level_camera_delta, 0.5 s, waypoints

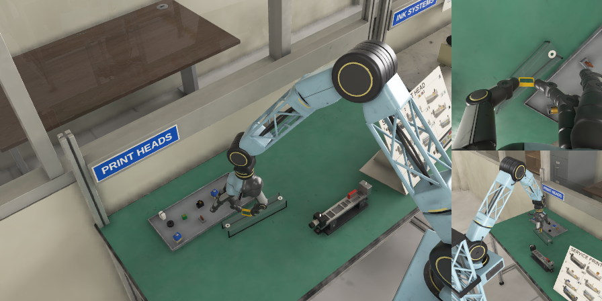R -33 1209 1002, -2 100 1, -95 -3 31, 28, tips 0 -27 175, 30 108 170, 0 25 177, -30 108 170. Base. Camera 1279, -6 68 73, 100 8 0

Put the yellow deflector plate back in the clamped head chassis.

R500476500500500500485t500511496i500489506m500482494r500496502 B500500500
